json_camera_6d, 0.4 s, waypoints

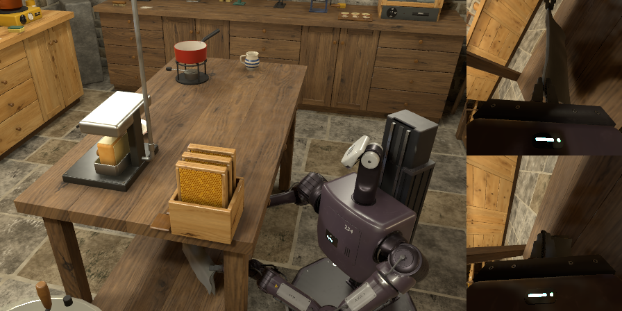R -196 324 1922, -82 37 44, 57 47 67, 4. L -81 459 1728, -80 14 59, 57 47 67, 5. Camera 1681, 0 -85 -53
{"right": {"position": [-0.196, 0.324, 1.922], "rotation": [-0.040, -0.802, 0.596, 0.571, 0.471, 0.672], "gripper": 0.004}, "left": {"position": [-0.081, 0.459, 1.728], "rotation": [0.186, -0.871, 0.454, 0.572, 0.472, 0.671], "gripper": 0.005}}

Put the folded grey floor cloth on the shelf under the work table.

{"right": {"position": [-0.255, 0.358, 1.881], "rotation": [-0.281, -0.806, 0.521, 0.553, 0.308, 0.774], "gripper": 0.006}, "left": {"position": [-0.090, 0.476, 1.714], "rotation": [-0.051, -0.914, 0.402, 0.552, 0.309, 0.774], "gripper": 0.000}}
